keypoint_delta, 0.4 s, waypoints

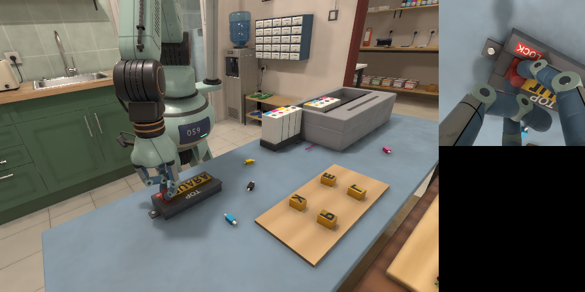R -155 321 420, -3 100 0, 83 3 56, 23, tips 0 28 102, 13 8 149, -13 7 148. Base. Camera 371, -3 45 89, 100 7 0

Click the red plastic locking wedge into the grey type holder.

R500511500513501508488500491t500500499i493496495m506497496 B500500500
